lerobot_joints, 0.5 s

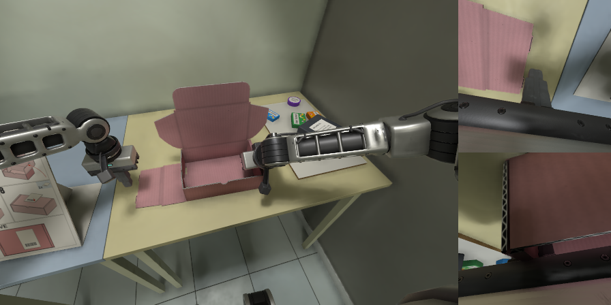R joints 73 42 -107 105 32 -58 84, 501 -162 22, 56 3 -82, -4 100 0, 11. L joints 79 43 -99 89 82 -74 49, 475 223 43, 0 0 -100, -2 100 0, 0. Torso joints 369. Base. Head -10 47. Camera 116 -13 502, 67 -12 -73, -18 -98 0
{"right_j1.pos": 73.5, "right_j2.pos": 41.9, "right_j3.pos": -106.6, "right_j4.pos": 104.7, "right_j5.pos": 32.3, "right_j6.pos": -57.8, "right_j7.pos": 84.0, "right_grip.pos": 10, "left_j1.pos": 78.6, "left_j2.pos": 43.2, "left_j3.pos": -98.5, "left_j4.pos": 88.7, "left_j5.pos": 81.7, "left_j6.pos": -73.7, "left_j7.pos": 48.8, "left_grip.pos": 0, "t1.pos": 369.1, "forward.pos": 0.0, "left.pos": 0.0, "turn_left.pos": 0.0, "pan.pos": -10.1, "tilt.pos": 47.0}

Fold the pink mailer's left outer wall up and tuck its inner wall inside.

{"right_j1.pos": 71.1, "right_j2.pos": 41.5, "right_j3.pos": -107.3, "right_j4.pos": 103.1, "right_j5.pos": 27.7, "right_j6.pos": -56.2, "right_j7.pos": 86.1, "right_grip.pos": 9, "left_j1.pos": 75.2, "left_j2.pos": 40.5, "left_j3.pos": -98.8, "left_j4.pos": 85.2, "left_j5.pos": 79.9, "left_j6.pos": -70.8, "left_j7.pos": 48.6, "left_grip.pos": 0, "t1.pos": 368.0, "forward.pos": -0.1, "left.pos": 0.0, "turn_left.pos": 0.0, "pan.pos": -10.2, "tilt.pos": 47.0}
